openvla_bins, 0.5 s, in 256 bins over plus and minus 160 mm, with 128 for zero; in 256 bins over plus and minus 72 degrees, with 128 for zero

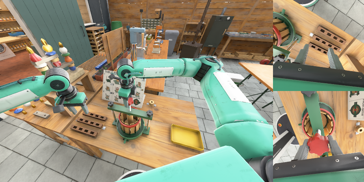R -46 61 526, 0 74 67, 30 -64 71, 50. L -296 110 483, 0 74 68, -100 3 -3, 51. Base. Camera 699, 0 -74 -67

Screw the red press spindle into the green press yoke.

129 128 128 128 188 182 91 128 128 128 128 128 128 119 128 128 128
